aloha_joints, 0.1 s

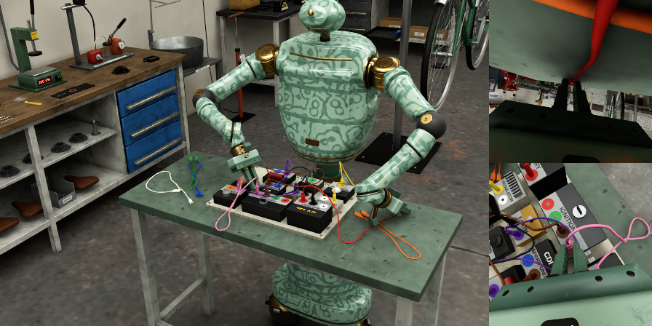R joints 63 40 -80 103 -124 59 151, 467 -66 942, 19 55 -81, 95 -31 1, 11. L joints 73 51 -113 88 135 -130 60, 267 416 875, -71 40 -58, -49 -87 0, 11. Torso joints 395. Base. Camera 1938 888 1877, -75 -51 -43, -54 84 -5
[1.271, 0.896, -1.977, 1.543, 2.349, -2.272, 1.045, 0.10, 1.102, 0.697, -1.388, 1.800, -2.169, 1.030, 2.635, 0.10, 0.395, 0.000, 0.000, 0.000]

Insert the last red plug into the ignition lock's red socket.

[1.264, 0.899, -1.971, 1.539, 2.330, -2.264, 1.036, 0.00, 1.097, 0.687, -1.394, 1.784, -2.174, 1.032, 2.633, 0.00, 0.395, 0.000, 0.000, 0.000]
